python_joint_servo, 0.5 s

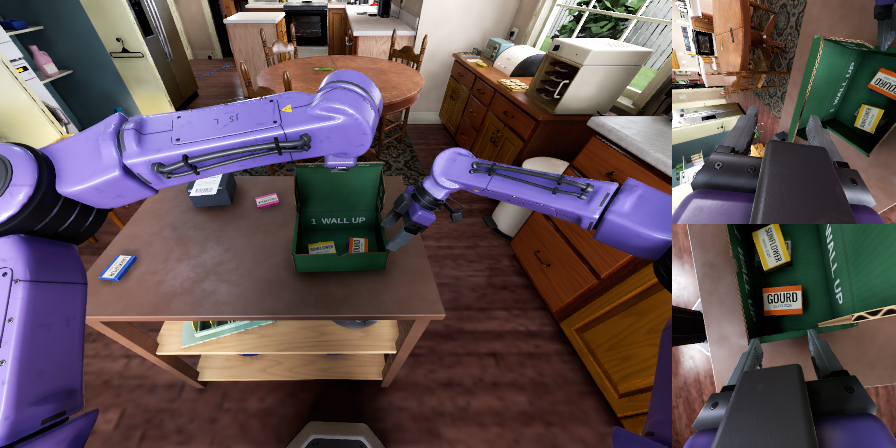R joints 115 39 58 88 -24 -72 -42, 552 -121 883, -3 46 -89, 100 5 0, 66. L joints 119 20 88 95 -81 -104 22, 582 13 1103, 79 6 -61, -61 -4 -79, 70. Torso joints 633. Base. Head 2 46. Camera 126 2 1350, 70 2 -71, 3 -100 0
right.servo_j([2.011, 0.678, 1.010, 1.528, -0.427, -1.258, -0.727])
right.gripper.move(0.066)
left.servo_j([2.073, 0.350, 1.542, 1.665, -1.415, -1.811, 0.383])
left.gripper.move(0.070)
torso.move(0.633)
base.move(0.000, 0.000, 0.000)
head.move(0.031, 0.799)

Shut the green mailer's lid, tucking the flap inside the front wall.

right.servo_j([1.989, 0.658, 0.995, 1.525, -0.460, -1.232, -0.735])
left.servo_j([2.025, 0.151, 1.593, 1.223, -1.313, -1.799, 0.128])
torso.move(0.632)
